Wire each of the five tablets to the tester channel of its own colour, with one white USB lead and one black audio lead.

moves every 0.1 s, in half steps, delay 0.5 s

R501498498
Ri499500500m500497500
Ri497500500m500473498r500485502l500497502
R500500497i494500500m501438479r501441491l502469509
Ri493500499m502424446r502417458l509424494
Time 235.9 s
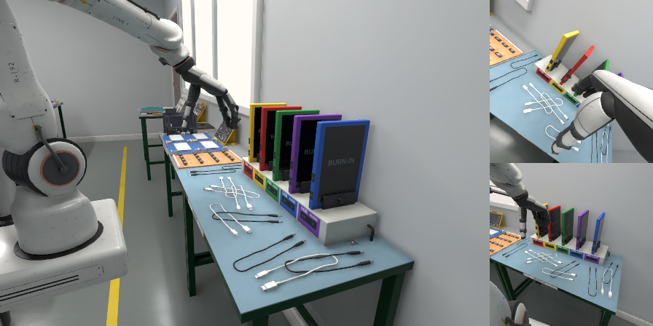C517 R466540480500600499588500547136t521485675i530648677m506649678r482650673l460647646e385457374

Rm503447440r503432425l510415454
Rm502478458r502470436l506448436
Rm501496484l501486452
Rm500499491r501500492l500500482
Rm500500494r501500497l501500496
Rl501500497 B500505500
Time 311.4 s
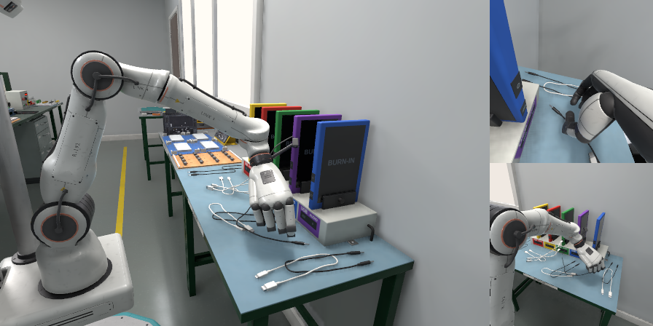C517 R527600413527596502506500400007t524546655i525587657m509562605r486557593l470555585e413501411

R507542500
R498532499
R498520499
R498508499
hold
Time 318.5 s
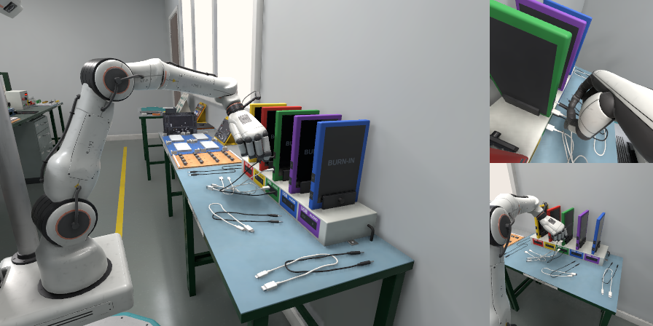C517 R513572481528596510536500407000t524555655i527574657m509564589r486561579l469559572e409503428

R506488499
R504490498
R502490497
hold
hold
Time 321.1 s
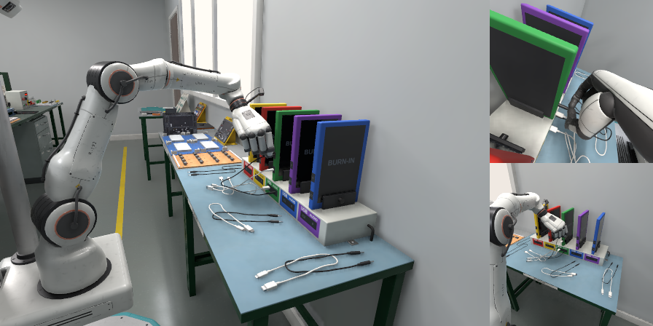C517 R516569483528596510535500406000t523556655i526575658m510564589r486561580l469559572e412505430

hold
hold
hold
hold
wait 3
R510498502500498500500t503514492i503486491
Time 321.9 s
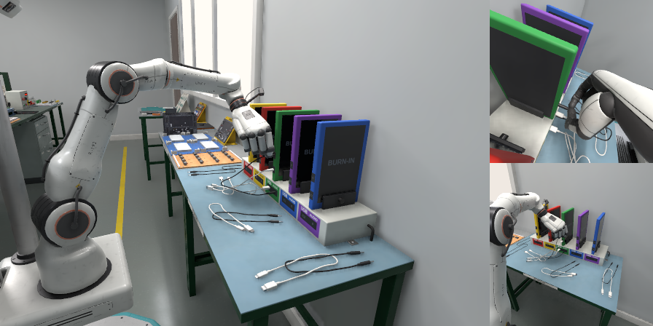C517 R516569483528596510535500406000t523556655i526575658m510564589r486561580l469559572e412505430

R506498499t501500500i500499500
R501498498t500499500i500501500
R500498497t500498500i500502500
R495500497t500497500i500503500
R492498494t500497500i499504500m500500501r500500501l500500501
R489488495t501493499i499508499m500499508r500500504l500500504
R487482491t501500499i499502499m500497510r500499506l500499505
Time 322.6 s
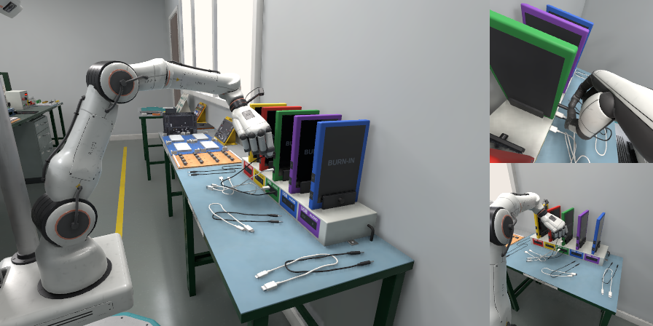C517 R516569483528596511535500406000t523556656i526574658m510564589r486561580l469559572e411505430

R469488478498500499500t501497499i499505499m500499505r500497510l501497508
R452500461497500498500t501499500m499498506
R447520440496502495500r500499503l501499503
R453542425493502495500m500499505r500500503l501500502
R460556421492502494500m500501503l501500502
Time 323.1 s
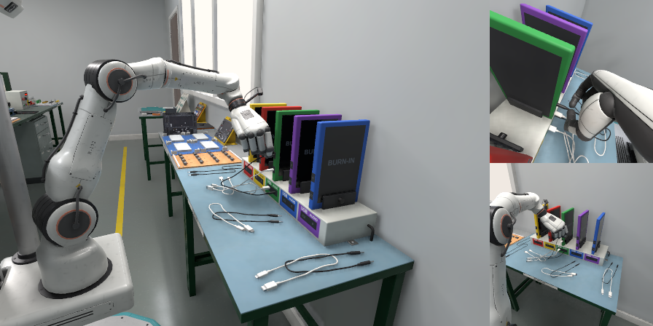C517 R514567482528595511536500407001t523550655i526582657m510562594r486561582l469559575e410504428

R466560420492504494500i500499500
R468560421492504494500m500501502r500499501l500499502
R469562419491504496500m500501502r500499501
R469562422492504494500
R470564425492504494500
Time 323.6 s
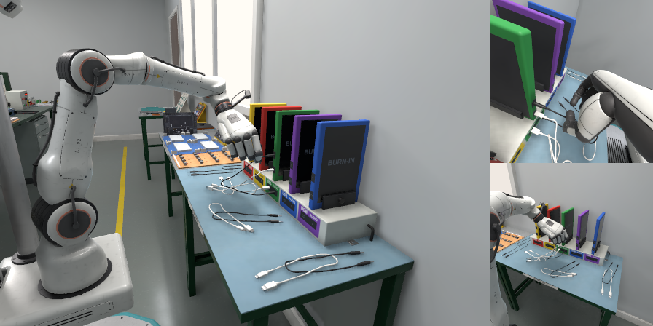C517 R503573468532595507535495407003t524549655i525586657m509560602r486558592l470556582e397498415

R472570432492504494500
R477574442491504496500
R484570460492504497500
R492558477
R497540490
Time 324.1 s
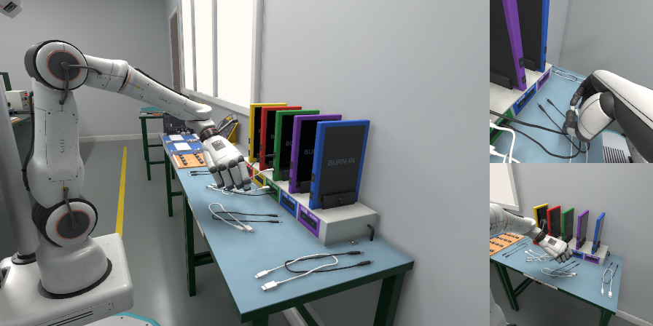C517 R495590446538593500532487406003t524548655i525585657m509561605r486557594l469555585e390496406

R498526496
R498512499
hold
hold
hold
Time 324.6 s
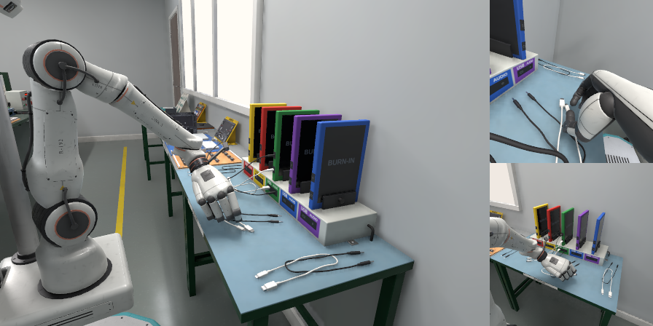C517 R491608435541591494530481406003t524549655i525585657m509561605r486557594l469555585e393496409

R500500500
R500500497
R499502492
R499502484
R497500476t499501499
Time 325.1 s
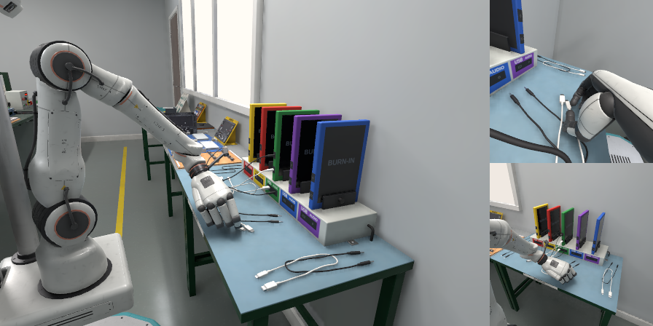C517 R491611435541591494530481406003t525549655i525585657m509561605r486557594l469555585e393497410

R496500468
R497502466
R496500468t499502499
R496500468t499503499
R496500470
